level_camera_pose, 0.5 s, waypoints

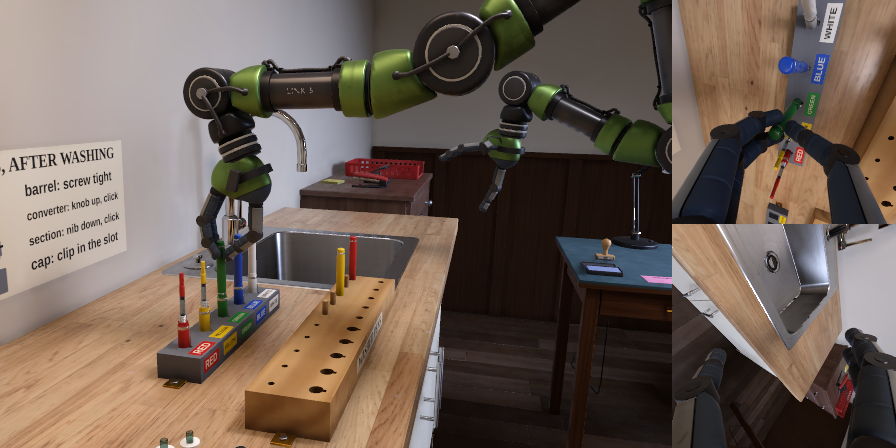R 304 164 1342, -56 70 44, -54 -72 44, 126, tips 0 -75 146, 12 74 147, -12 74 147. L -168 221 872, -26 96 6, 94 27 -20, 0, tips 0 9 145, 12 -10 147, -12 -6 145. Base. Camera 365, 0 20 98, 100 -2 0
R576541585444570544446428544126t500500500i500500500m500500500 L458555468474596506594527480000t500500500i500500500m500500500 B500500500

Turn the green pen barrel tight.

L457555467497596526509527404000t500489495i500511495m500507497
